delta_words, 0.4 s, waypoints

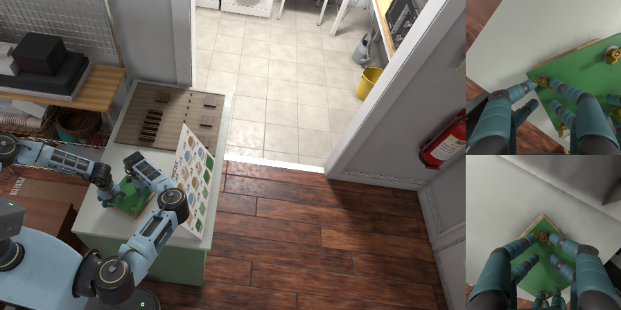R -282 1246 633, -1 100 0, 33 0 -94, 16, tips 18 -16 131, 19 16 131, -19 15 131, -19 -15 131. L -397 1246 576, 0 100 0, 76 0 65, 16, tips 18 16 131, 19 -16 131, -19 -16 131, -19 16 131. Base. Camera 2142, 8 83 56, 100 -9 0

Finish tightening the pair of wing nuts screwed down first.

R left 1 away 3 cw 9 close 4t501501500i500497499m500501499r500500500 L near 1 tipaway 0 close 3t500498500i500501500m500500500r500500500 B500500500
